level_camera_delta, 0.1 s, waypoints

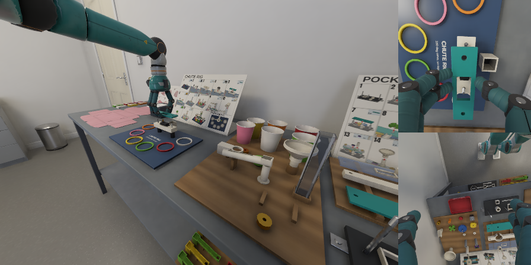R 358 -100 -208, 0 100 0, -70 0 72, 126, tips 0 -75 146, 12 74 147, -12 74 147. L -155 153 561, 0 100 -1, 63 1 78, 29, tips 0 22 145, 12 -24 146, -12 -24 146. Base. Head 46 24. Camera 270, 0 41 91, 100 0 0

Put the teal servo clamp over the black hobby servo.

R500500500501500499500i500500500m500500500 L491516508500500501486t500490497i500507499m500509498 B500500500 E498500
